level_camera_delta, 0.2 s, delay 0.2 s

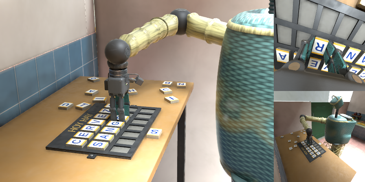R -72 484 1207, 0 100 0, -28 0 -96, 43. Base. Camera 508, -1 31 95, 100 3 0

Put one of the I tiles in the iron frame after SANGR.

R499479503500500500501 B500500500
